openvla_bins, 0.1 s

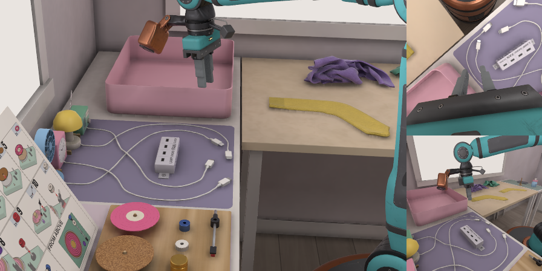R 6 -138 1475, 9 91 41, -47 40 -79, 27. Base. Camera 727, 2 -88 -47

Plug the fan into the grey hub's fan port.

130 142 131 122 138 122 64 128 128 128
